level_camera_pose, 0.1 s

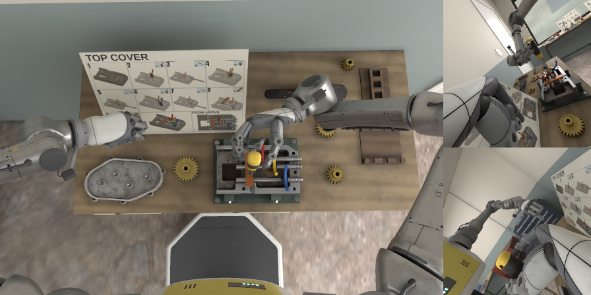R 67 783 116, -27 -5 -96, -96 4 26, 43, tips 14 21 134, 25 80 135, 7 81 136, -11 44 71. L -217 856 184, 33 94 8, -89 34 -31, 0, tips 22 -48 87, 19 -51 134, 6 -47 80, -11 -43 72. Base. Camera 1051, -1 98 18, 100 1 0
R517696279473495404404504526043t500500500i500500500m500500500r500500500 L446714296533594508411534469000t500500500i500500500m500500500r500500500 B500500500

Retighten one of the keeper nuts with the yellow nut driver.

R517696279473495404404504526033t501506500i500495500m500495500 Lt500500501
